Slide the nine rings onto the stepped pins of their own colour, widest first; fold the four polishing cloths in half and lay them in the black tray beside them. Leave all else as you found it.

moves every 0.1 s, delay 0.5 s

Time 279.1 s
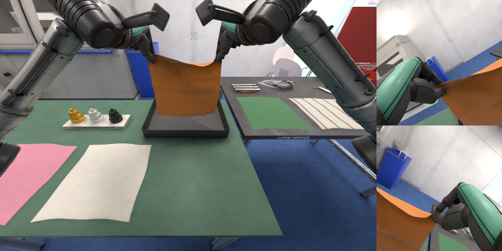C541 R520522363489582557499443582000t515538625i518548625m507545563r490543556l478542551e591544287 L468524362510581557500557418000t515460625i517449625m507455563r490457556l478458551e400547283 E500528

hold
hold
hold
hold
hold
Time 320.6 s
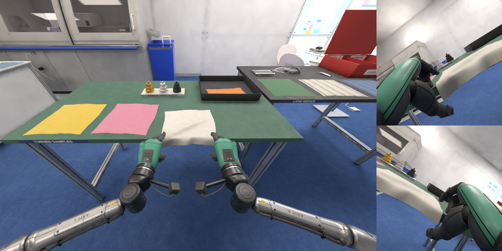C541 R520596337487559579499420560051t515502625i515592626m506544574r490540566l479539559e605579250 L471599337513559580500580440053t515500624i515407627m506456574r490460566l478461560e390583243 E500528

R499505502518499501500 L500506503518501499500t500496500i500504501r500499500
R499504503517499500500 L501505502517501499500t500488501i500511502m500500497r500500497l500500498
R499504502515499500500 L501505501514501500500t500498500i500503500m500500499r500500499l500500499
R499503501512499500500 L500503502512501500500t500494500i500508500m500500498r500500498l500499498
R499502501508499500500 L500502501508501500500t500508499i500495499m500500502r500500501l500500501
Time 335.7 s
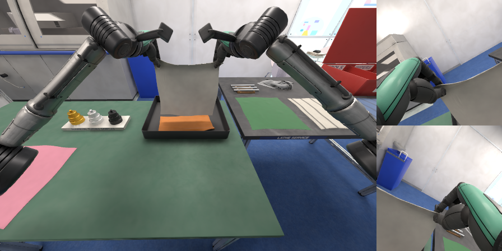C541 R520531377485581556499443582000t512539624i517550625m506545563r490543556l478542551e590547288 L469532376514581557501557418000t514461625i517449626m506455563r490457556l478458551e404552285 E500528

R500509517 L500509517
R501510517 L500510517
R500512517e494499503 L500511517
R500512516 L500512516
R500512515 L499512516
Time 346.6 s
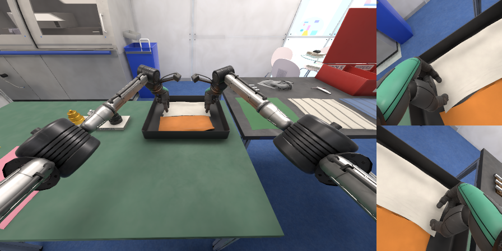C541 R520590395490599490499510599015t515525624i515569625m506543574r490540566l479539560e559549298 L468590393511599490500489401016t515475624i515431625m507456574r490460566l479461559e432551296 E500528

R499500503 L500501506
R499500503 L500501506
R500501502 L500501505
R500501501 L500501503
hold
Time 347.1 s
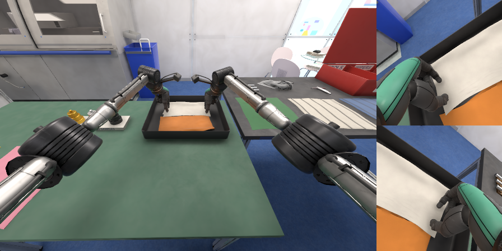C541 R520590396490599490499510599015t515525624i515569625m506543574r490540566l479539560e557548298 L469591395511599489500489401016t515475624i515431625m507456574r490460566l479461559e435549296 E500528

L500499501
R500500500
hold
hold
hold
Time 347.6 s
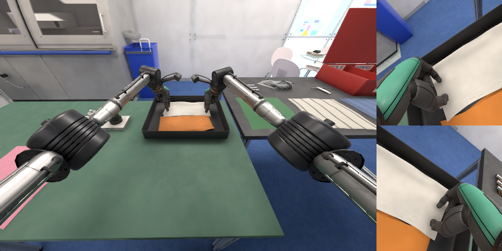C541 R519591397490599490499510599015t515525624i515568625m506543574r490540566l479539560e555547298 L469592398511599490500489401016t515475624i515431625m507456574r490460566l479461559e439546297 E500528

L500501499
R500501500499500500500
L500502499
hold
R500502499 L500502500
hold
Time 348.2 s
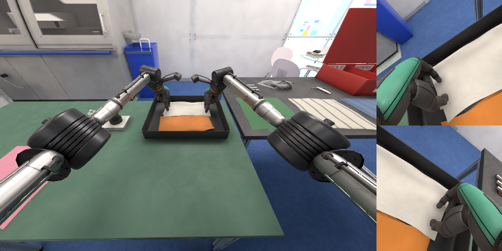C541 R520591397490599490499510599015t515525624i515568625m506543574r490540566l479539560e555547298 L469592398511599490500490401016t515475624i515431625m507456574r490460566l479461559e439546297 E500528

R500502500500500500500i499501501 L501502501501500501500
L501502502
R500502501500500500500 L500502503501500500500
R500502502501500500500 L500502505502500499500
R500502503 L500502506
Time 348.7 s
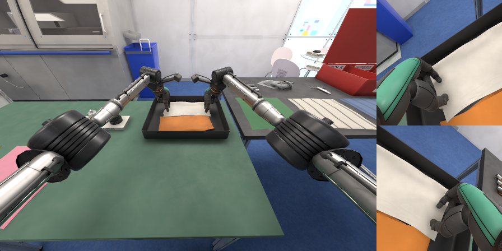C541 R519591397490599489499511599015t515525624i515568625m506543574r490540566l479539560e554547298 L469593398511599490500490401016t515475624i515431625m507456574r490460566l479461559e439547297 E500528

R501502503501500500500i500503500 L500502506502500500500
R501502502501500500500 L500502505
R501502502501500500500i500504500 L501503504501500500500i500498501
R500502502 L501502504501500500500
L500502503i499496501
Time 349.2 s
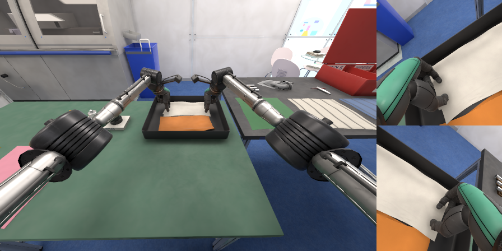C541 R519591398489599491499509600014t515525624i515566626m506543574r490540566l479539560e553546299 L469593400511599492500492400015t515475624i515433625m507456574r490460566l479461559e441546298 E500528

Ri499504500
Ri499504501 Li499496501
Li499495501
hold
Rt500496500i500507500 L499502500t500503500i499493500
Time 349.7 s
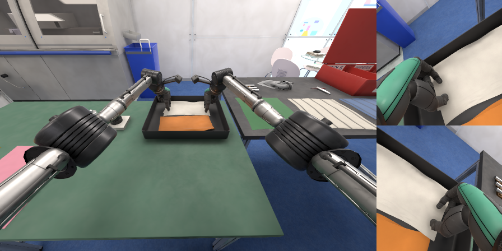C541 R519591399489599493499507600015t515526624i515568625m506543574r490540566l479539560e553547299 L469593402511599495500495400015t515475624i516434625m507456574r490460566l479461559e444544298 E500528

R501497500t500491500i500513500 L499497500t500508500i500487500
R501491500t500486500i500521499 L500491499t500513500i500480499
R501482499t500486500i500520499 L500481497t500515500i500479499
R500474496501500500500i500507500 L500473494501499500500i500492499
R501470492504500500500i500498500 L500469490503499500500i500501500
R502471488506500500500 L500470486506500500500
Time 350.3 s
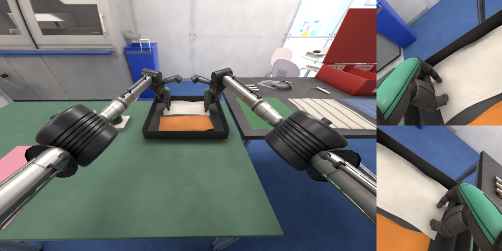C541 R519591399489599493499507600018t515524624i515571625m506543574r490540566l479539560e554547299 L469593402511599495500495400018t515476624i515430625m507456575r490460566l479461559e444544298 E500528

R504474484509500500500 L500473481508500500500
R504476481511500500500i500499500 L500475478510500500500
R503479477511500500500 L500477474511500500500
R502481474511500501500 L500480472511500500500
R502484472511500501500e533509484 L500484470511501500500e468512485
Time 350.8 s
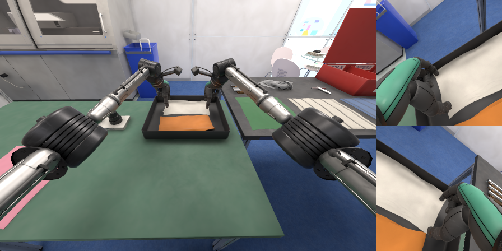C541 R520579397490599496499504600042t515508624i515588625m506543574r490540566l479539560e562547298 L469581399510599499501498400043t515492624i515413625m506456575r490460566l479461559e433547296 E500528

R502487471511500500500e531508483 L500487468511501500500e470510483
R501491470511500500500e527509483 L500490467511500500500e473511482
R500492469512500500500e525509482 L500492466510500500500
R500493469512500500500 L501494466510500500500
R500493469511500500500 L501494467511500500500
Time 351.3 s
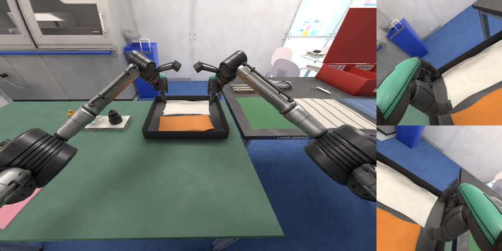C541 R522567384489598519499481598041t515508624i515586625m506543574r490540566l479539560e581553291 L469568385510597521501520402042t515492624i515414625m506456575r490460566l479461559e414556289 E500528

R500494471510500500500 L500495470510500500500
R500495475509500500500 L500495473509500500500
R500496482507500500500 L500497480506500500500
R499498489504500500500 L500498488504500500500
R500500495 L500499495
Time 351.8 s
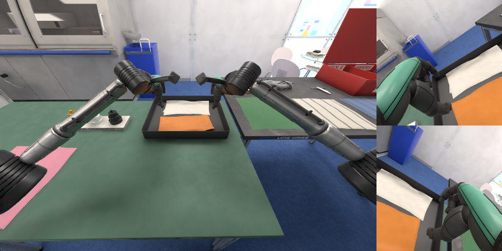C541 R522563369489592538500462592041t515508624i515586625m506543574r490540566l479539560e594558281 L470564370510592538501538408042t515492624i515414625m506456575r490460566l479461559e401562279 E500528

R500500499
hold
hold
hold
B499502500
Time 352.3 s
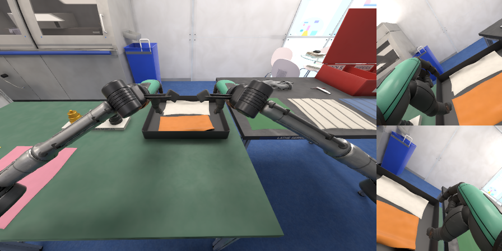C541 R522561360489586550500450587041t515508624i515586625m506543574r490540566l479539560e599560277 L470562359510586550501550414042t515492624i515414625m506456575r490460566l479461559e396564274 E500528

B497506500
B494510500
B492514500
B490518500
B488522500
B485526500
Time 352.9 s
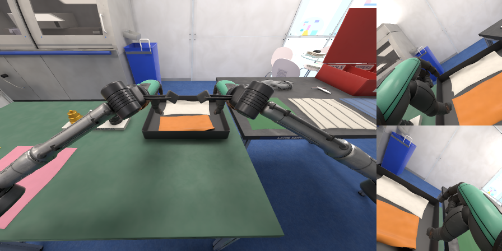C541 R522561359489586549500450587041t515508624i515586625m506543574r490540566l479539560e599560276 L470562359509586550501550413042t515492624i515414625m506456575r490460566l479461559e396564274 E500528

B483530500
B481533500
B480536501
B478539501
B476542500
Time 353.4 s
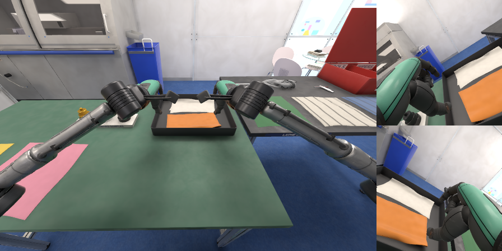C541 R522561359489586549500450587041t515508624i515586625m506543574r490540566l479539560e599560276 L470562359509586550501550413042t515492624i515414625m506456575r490460566l479461559e396564273 E500528

B475545500
B474547500
B472549500
B471550500
B471551501
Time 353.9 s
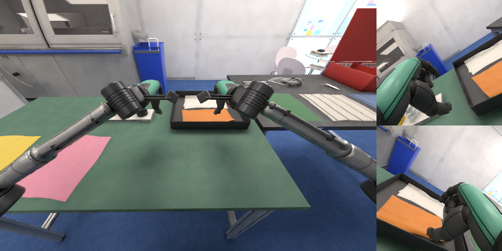C541 R522561359489586549500450587041t515508624i515586625m506543574r490540566l479539560e599560276 L470562359509586550501550413042t515492624i515414625m506456575r490460566l479461559e396564273 E500528

B471552501
B470553500
B470553500
B470553500
B470553500
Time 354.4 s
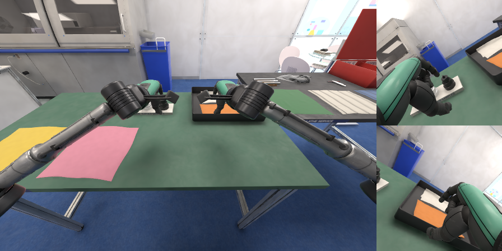C541 R522561360489586549500450587041t515508624i515586625m506543574r490540566l479539560e599560277 L470562359510586550501550413042t515492624i515414625m506456575r490460566l479461559e396564274 E500528

B471552501
B472551501
B472550500
B473548500
B474545500
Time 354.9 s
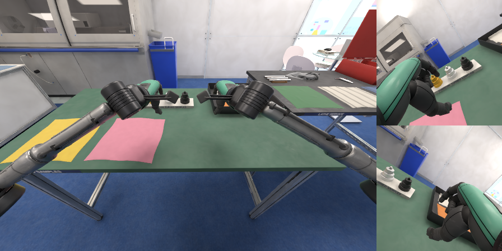C541 R522561360489586549500450587041t515508624i515586625m506543574r490540566l479539560e599560277 L470562359510586550501550413042t515492624i515414625m506456575r490460566l479461559e396564274 E500528

B475543500
B477541500
B479538501
B481534501
B482531500
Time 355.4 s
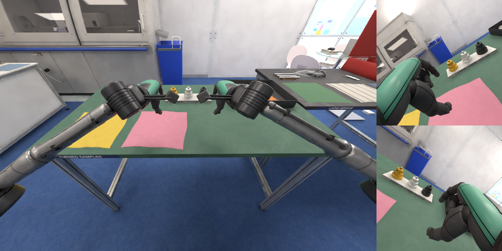C541 R522561360489586549500450587041t515508624i515586625m506543574r490540566l479539560e601560278 L470562359510586550501550413042t515492624i515414625m506456575r490460566l479461559e399564275 E500528

B484528500
B486524500
B489520500
B491516500
B494512500
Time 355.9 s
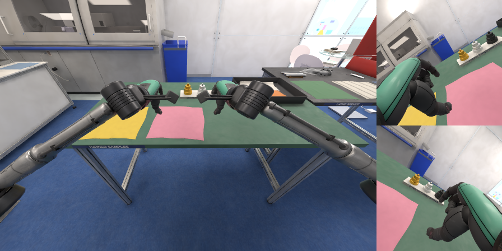C541 R522561360489586549500450587041t515508624i515586625m506543574r490540566l479539560e599560277 L470562359510586550501550413042t515492624i515414625m506456575r490460566l479461559e397564274 E500528

B496508500
hold
hold
hold
hold
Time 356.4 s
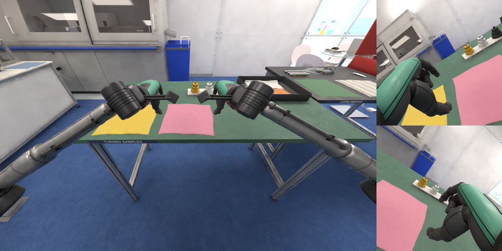C541 R522561360489586549500450587041t515508624i515586625m506543574r490540566l479539560e599560277 L470562359510586550501550413042t515492624i515414625m506456575r490460566l479461559e397564274 E500528

hold
R499503498t500499500i500501500 L500503498t500501500i500499500
R500508496t500493500i500507500 L500508496t500506500i500494500
R500514494t500488500i500512500 L501514494t500512500i500488500
R499517492t500485500i500512501 L501518493t500516500i500485500
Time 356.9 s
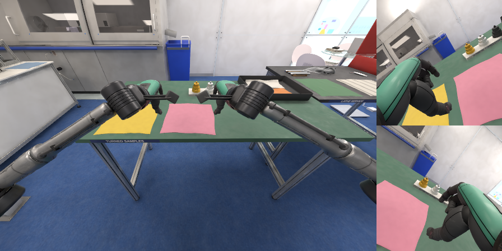C541 R522561360489586549500450587041t515508624i515586625m506543574r490540566l479539560e599560276 L470562359510586550501550413042t515492624i515414625m506456575r490460566l479461559e396564274 E500528

R499520491i500509500 L501522492t500514499i500487499
R500522490 L501523492500501500500
R500522490 L501523492
R499522491 L501522492
R499523493 L501523493
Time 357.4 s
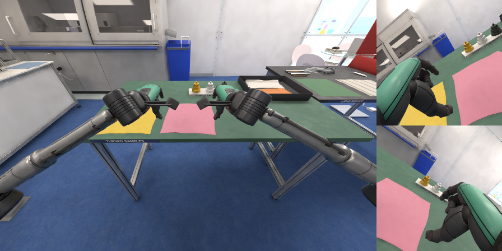C541 R522567357489586549500450587062t515494625i515599625m506543574r490540566l479539560e600562274 L470569357510586550501550413063t515506624i515400625m506456575r490460566l479461559e395567271 E500528

R500523494e502505493 L500524495e496505491
R500524496e502505494 L500524497
R500523498e500506494 L500524498
R500524499500501500500e499508495 L500525499500501500500
R500523500 L500523501
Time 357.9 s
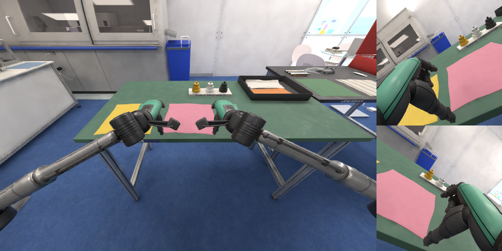C541 R521578353489586549500450587066t515492624i515601625m506543574r490540566l479539560e602567269 L471580353510586550500550413070t515512623i515396624m506456575r490460566l479461559e394571266 E500528

R500523501 L500523501
R500519502 L500519502
R500514501 L500514501
R500509500 L500509501
R500507500 L500507501
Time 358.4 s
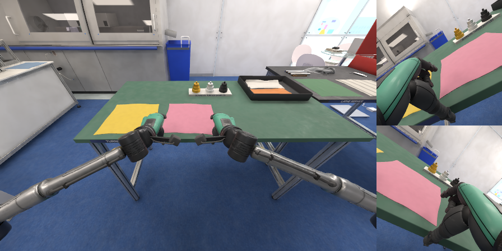C541 R521593352490586549501450587066t515492624i515601625m506543574r490540566l479539560e602570266 L471594352511586550500550413070t515512623i515396624m506456575r490460566l479461559e393574262 E500528

R500506500 L501506500
R500505500 L501505500
R500504500 L500504500
hold
R499501499 L500501499
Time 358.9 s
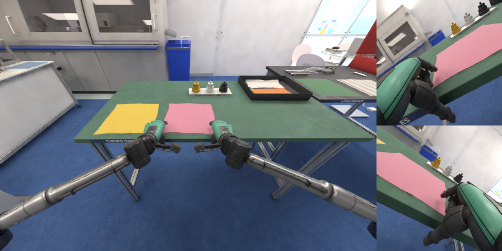C541 R521598352489586550501450587066t515492624i515601625m506543574r490540566l479539560e601573265 L471600353511586550500550413070t515512623i515396624m506456575r490460566l479461559e394577260 E500528

hold
L500500500
hold
R500500500 L500500500
R500501500 L500502500
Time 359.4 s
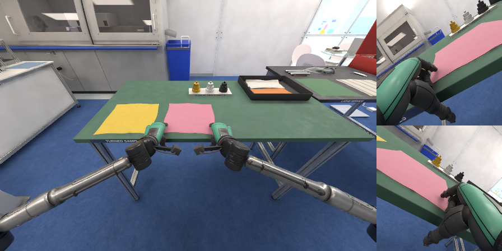C541 R521600352490586549501450587066t515492624i515601625m506543574r490540566l479539560e601574264 L471602353511586550500550413070t515512623i515396624m506456575r490460566l479461559e394578260 E500528

R500502500
R500503500 L500503499
Li501499500
L500503500
R500502501i501499500
R500503501
hold
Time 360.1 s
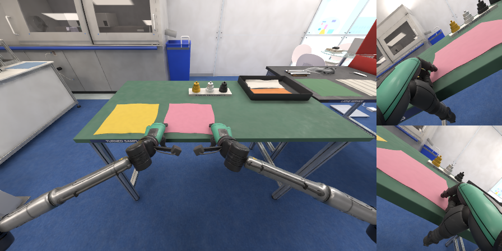C541 R521601352489586550501450587066t515492624i515602625m506543574r490540566l479539560e601574264 L471603353511586550500550414071t515512623i515395624m506456575r490460566l479461559e394578260 E500528

R500503500
R500503499 L500503499m499501500
R500503497 L500503497
R500503495 L500503494i500502501
R499502492i500498500 L500503490
R499502490 L500503488m500502499
R500502490i500497501 L500503488
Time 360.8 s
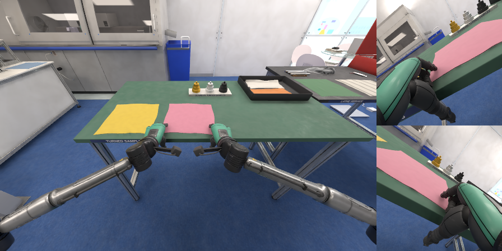C541 R521601353489586550501449586066t515492624i515602625m506543574r490540566l479539560e601574264 L471603353511586550500550414072t515512623i515394624m506456574r490460566l479461559e394578259 E500528

R500502491i500496501 L500503489
R500503491 L500503489i500502501m501501499
R500503490 L500502489
R500502489 L500502489m501499500
R500502490i500496500 L500502489i500505502
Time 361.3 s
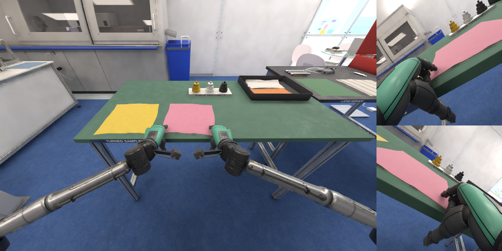C541 R521601349489586550501450586067t515492624i515603624m506543574r490540566l479539560e602575262 L471603349511586550500550414071t515512623i515395624m505456575r490460566l479461559e393578257 E500528

R500503490i499497500 L500502489i500506502m500499501
R500503490 L500502489i500507502
R500503490 L500502488i500508502
R500503490i500498500 L500502488
R500503490i500498500 L500503489i500507502
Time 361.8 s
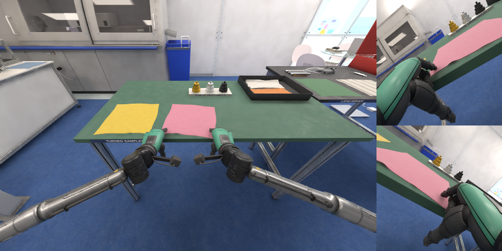C541 R521601345489586550501449586066t515492624i516603624m506543574r490540566l479539560e603575260 L471604343511586550500550414072t515512623i515392623m507457574r490460566l479461559e391579254 E500528

R500502490i500498500 L500504489i500507502
R500502491i500498500 L500503490
R500503493i500498500 L500503492
Ri500498500 L500503494i499508502
Ri500498500
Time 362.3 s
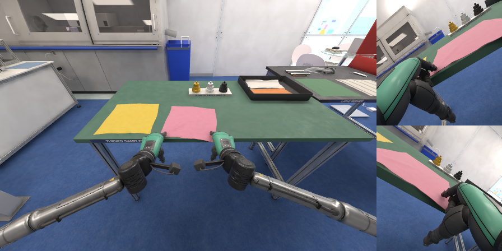C541 R521602340489586550501449586067t515492624i515604624m506543574r490540566l479539560e604575258 L471603337511586551500551414071t515512623i515394624m506456574r490460566l479461559e390579251 E500528

R500502498
hold
Ri500497500
Ri500497500
Ri500497500
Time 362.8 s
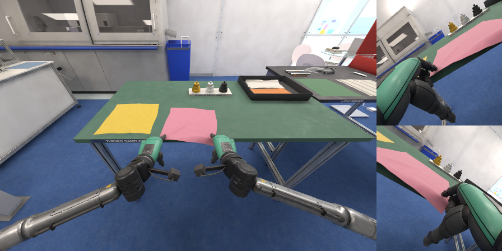C541 R521602337489586550501450586068t515492624i515605624m506543574r490540566l479539560e605575257 L471603334511585551500551414071t515512623i515395624m506456574r490460566l479461559e389578250 E500528

Ri500497500 L500501499
Ri500497500 L500495500
L500489502498500500500i500506501
L500485506498500500500i500502500
L500486510i500496498
L501492515i500491497
L502500516
L501508514i500492498
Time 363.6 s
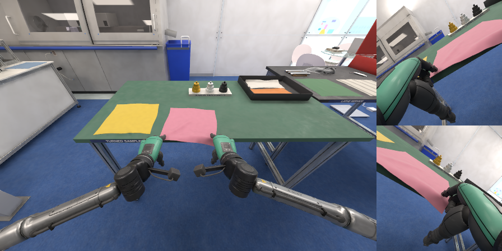C541 R521602337489586550501450586068t515492624i515605624m506543574r490540566l479539560e605575257 L471602335511586550500550414068t515512623i515401626m506456574r490460566l479461559e389578251 E500528

L501511510
L500511506
L500510502
L500508500
L500505500e499498501
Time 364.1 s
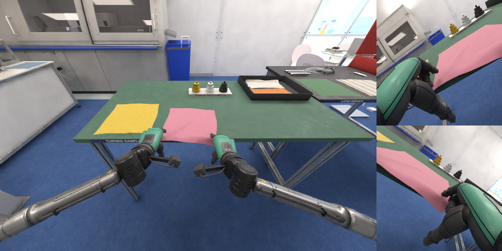C541 R521602337489586550501450586068t515492624i515605624m506543574r490540566l479539560e605575257 L472599342511587549500549413068t515512623i515400625m506456574r490460566l479461559e392578255 E500528

hold
hold
hold
L500501500495500500500
L500499500491500500500i501501500
